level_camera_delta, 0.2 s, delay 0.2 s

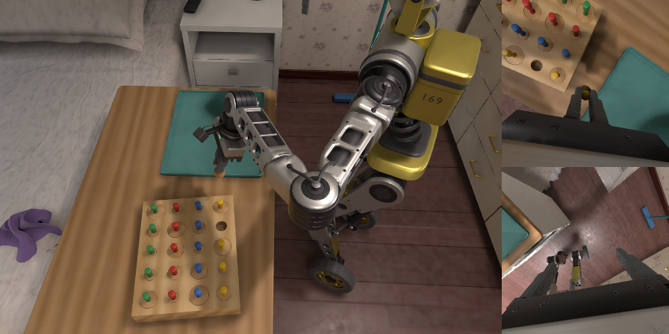R 200 673 1188, 0 100 0, 46 0 89, 110. L -88 779 586, -30 95 -9, -30 -1 95, 14. Base. Camera 923, -1 80 60, 100 1 0

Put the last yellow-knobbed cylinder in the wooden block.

R500500500 L506505399499473500486 B500500500
